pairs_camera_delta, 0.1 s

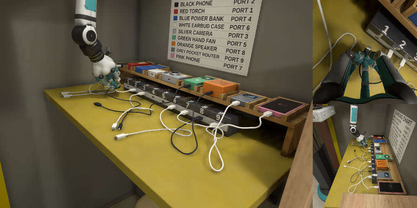R -189 -84 962, 29 66 69, 43 55 -71, 7, tips 0 -12 146, 8 -3 145, 7 10 146, -5 9 146, -10 -4 146. Base. Camera 300, 5 -94 -34

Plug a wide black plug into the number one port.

position x=+12 y=+2 z=+9 rotation rx=-0.6 ry=+3.8 rz=+4.0 grip=-7 thumb thumb_x=+0 thumb_y=+4 thumb_z=-2 index index_x=-1 index_y=+1 index_z=-1 middle middle_x=-3 middle_y=-3 middle_z=-2 ring ring_x=+1 ring_y=-4 ring_z=-2 little little_x=+3 little_y=+2 little_z=-2
